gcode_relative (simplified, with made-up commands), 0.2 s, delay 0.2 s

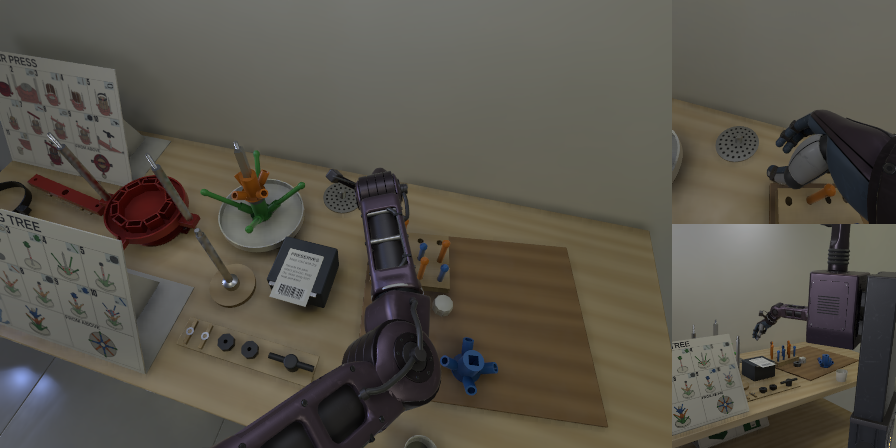R 582 -459 139, 25 27 -93, 74 -67 0, 25, tips 13 20 104, 20 58 105, 5 58 105, -8 34 55, -18 33 50. Base. Camera 110 -351 747, 56 -5 -83, -16 -99 -5

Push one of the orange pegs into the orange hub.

G91 G1 X0.0 Y0.0 Z0.0 A0.0 B0.0 C0.0 S25.5
M100 (base) -7.0 -14.0 -4.5
